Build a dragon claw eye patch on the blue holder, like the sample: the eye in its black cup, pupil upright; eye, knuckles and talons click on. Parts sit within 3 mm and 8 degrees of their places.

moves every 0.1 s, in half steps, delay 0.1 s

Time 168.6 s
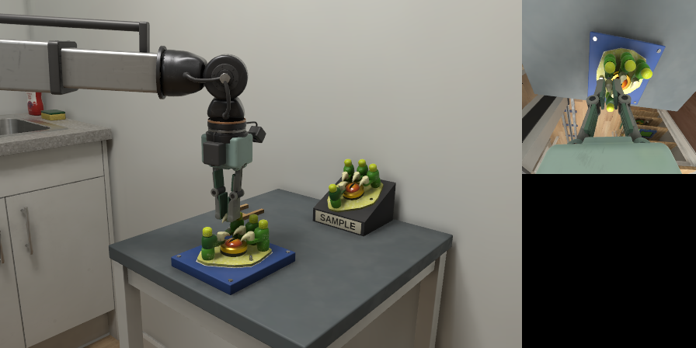C515 R487570442500600500586500450012e462512442

R502512501
R500512500
R500512500
R500512500
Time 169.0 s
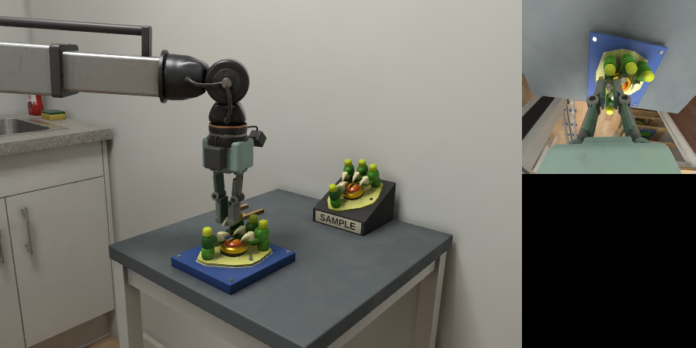C515 R487572442499600500587501450012e463514442

R500512500
R500510500
hold
hold
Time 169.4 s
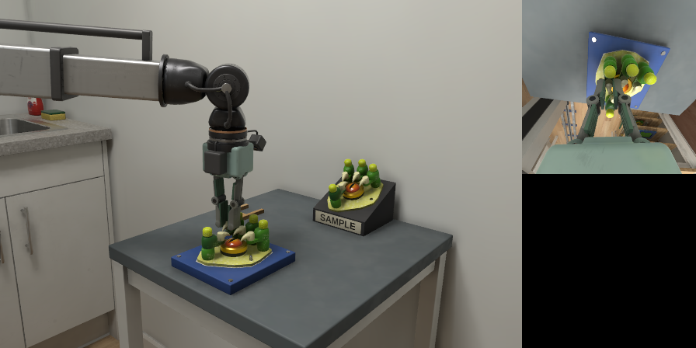C515 R487574442499600500587501450012e463515442

hold
R503500499
R503502497
R503506497
R503510499
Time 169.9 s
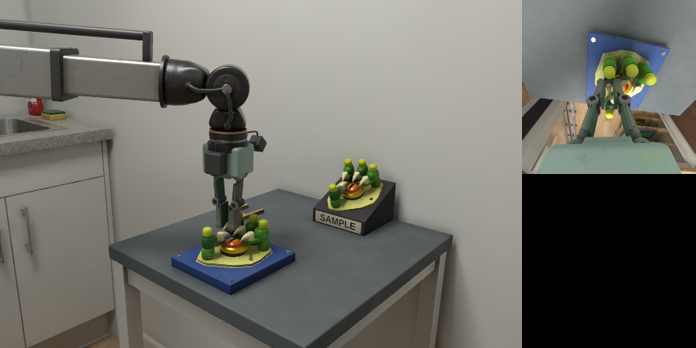C515 R488574442499600500587501450012e463515442

R501512498
R500516500
R500520500
R500524500
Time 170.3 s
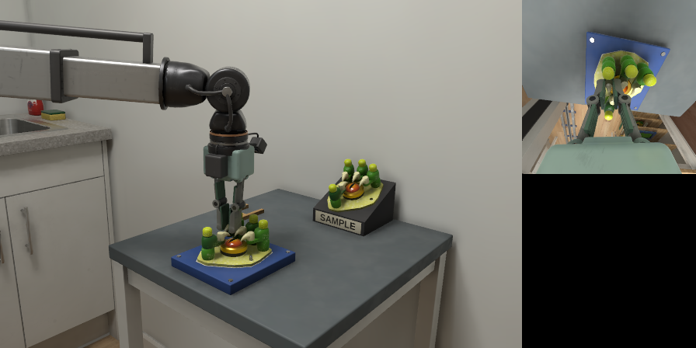C515 R488575442500600500587500450012e463516442

R500528500
R500532500
hold
hold
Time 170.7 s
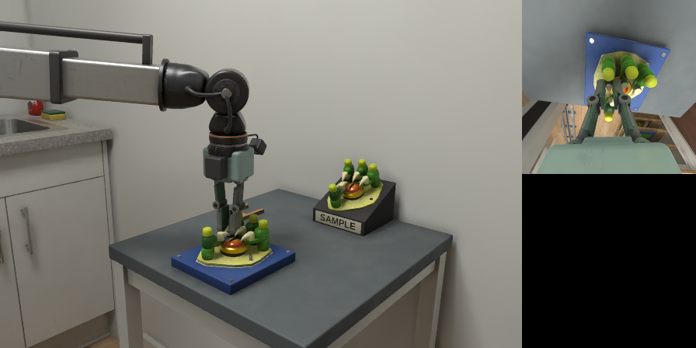C515 R488575442500600501587500450012e463517442

R500514500
R500500500
R500498500
R500498500499500502510
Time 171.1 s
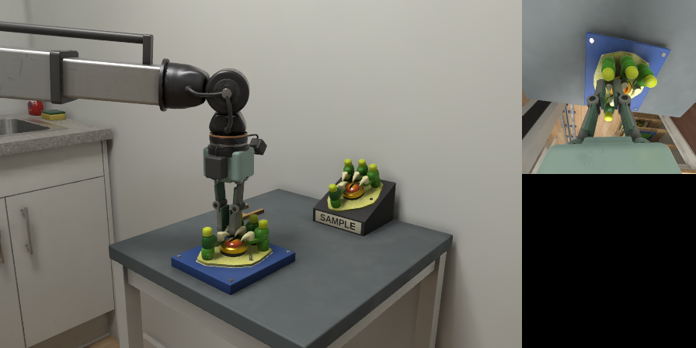C515 R488575442499600500587500450012e463516442

R500500500500500500505
hold
hold
R500496500
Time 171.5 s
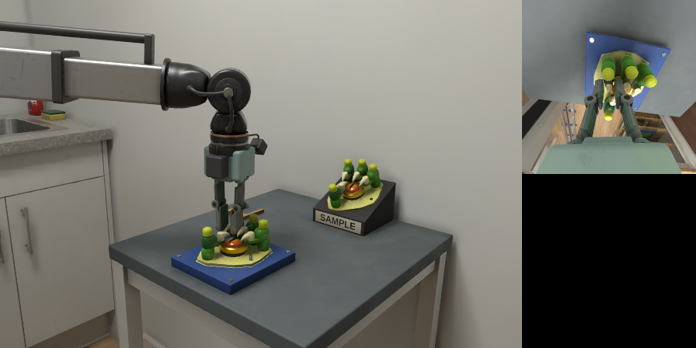C515 R488575442499600500587501450017e463516442

R501476498
R503456497501504498504
R520452488501520498500
R533466481500536500505
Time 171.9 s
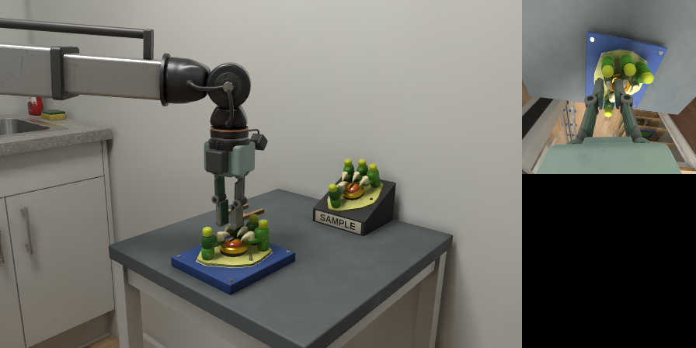C515 R488570442500600500586500449017e464511441

R536490480500536500500
R525512484500526500500
R512516492500514500500
hold
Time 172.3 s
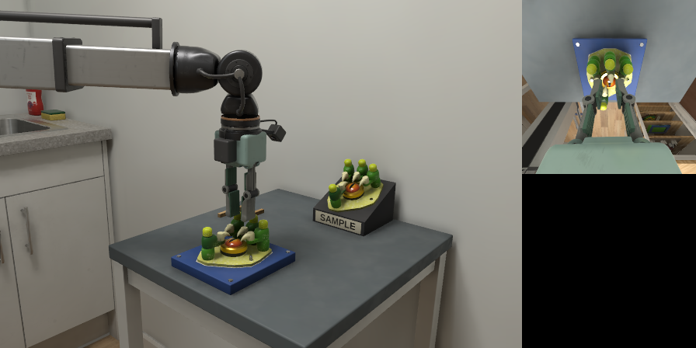C515 R494569439500600500575500434022e469511439

hold
hold
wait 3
R500508500500500500478
R500514500
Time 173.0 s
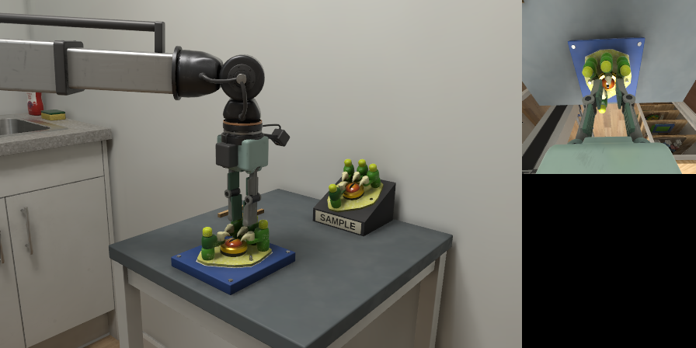C515 R494570439500600500574500433022e469512439

R500516500
R500514500
R500512500
R500510500
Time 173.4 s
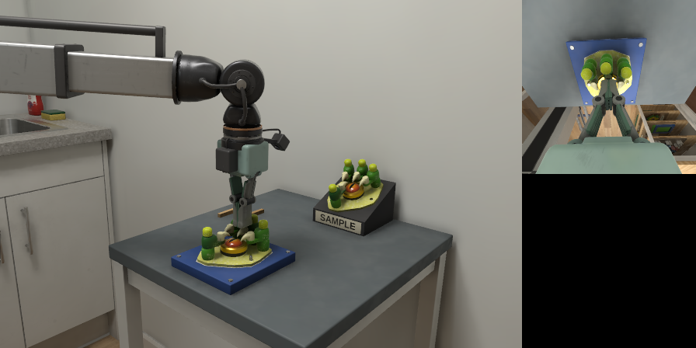C515 R494572439500600500574500433000e469514439

hold
hold
R499502502
R497502503
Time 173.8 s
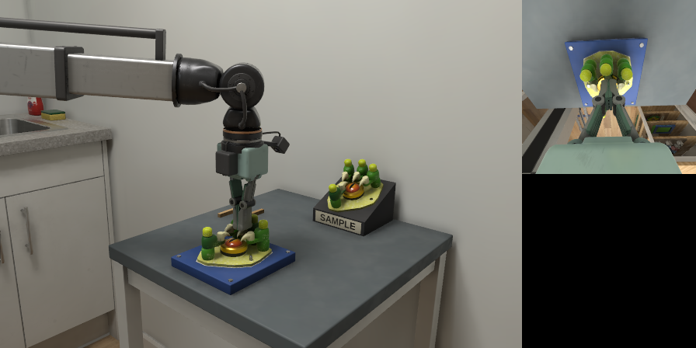C515 R494573438500600500574500433000e469514439

hold
R497502503
hold
R499502502
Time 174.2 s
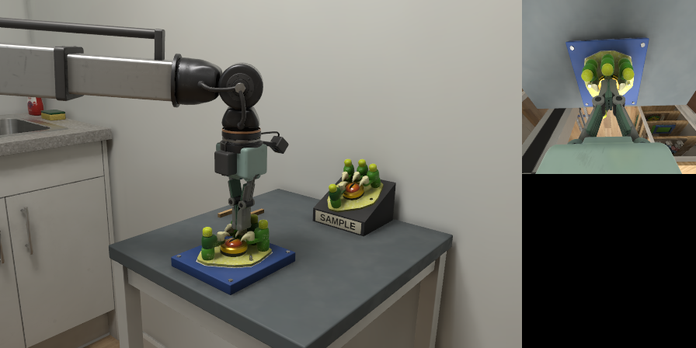C515 R493573439500600500574500433000e468514439

hold
hold
R496470499500500500510
R494436493500500500540
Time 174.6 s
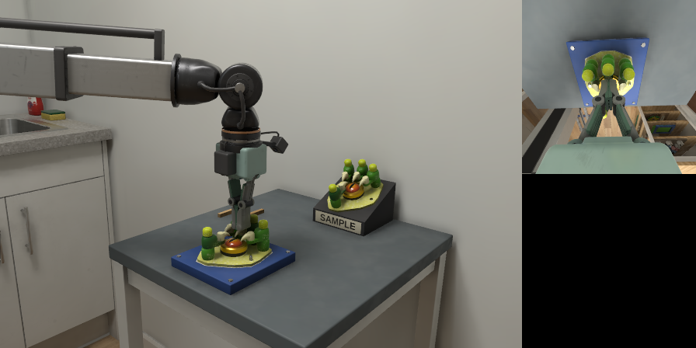C515 R493573439500600500574500433000e468514439

R485398483500500500540
R478384474500500500540
R478396474500500500540
R480422479500500500540
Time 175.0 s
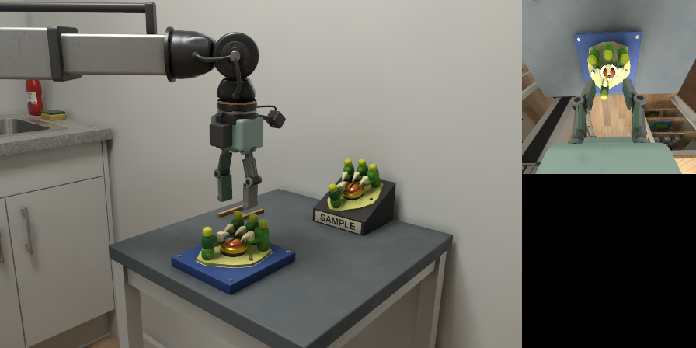C515 R491556436500600500574500433051e465498436

R488456487500500500536
R494480493
hold
hold
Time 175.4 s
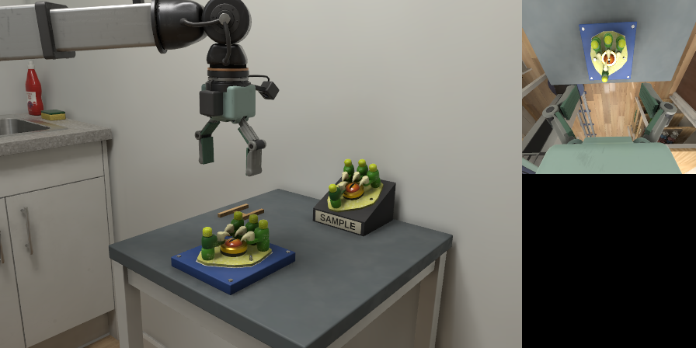C515 R488549434500600500574500433096e463493435

hold
hold
hold
hold
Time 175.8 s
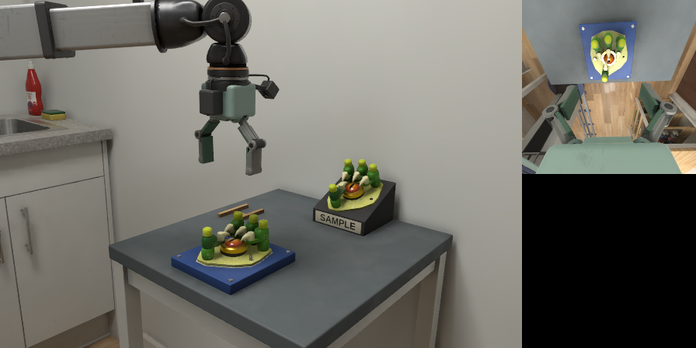C515 R488548434500600500574500433096e464493435

hold
hold
hold
hold
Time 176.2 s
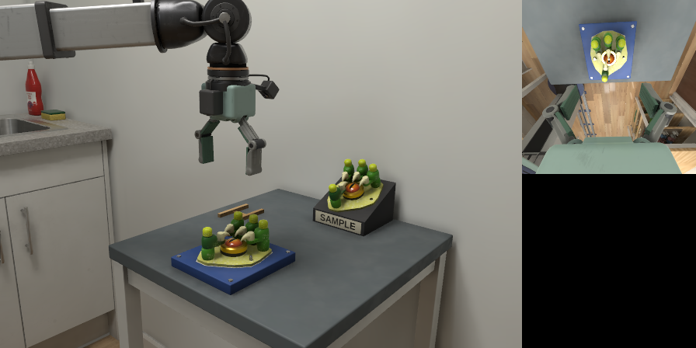C515 R488548434500600500574500433096e464493435

done
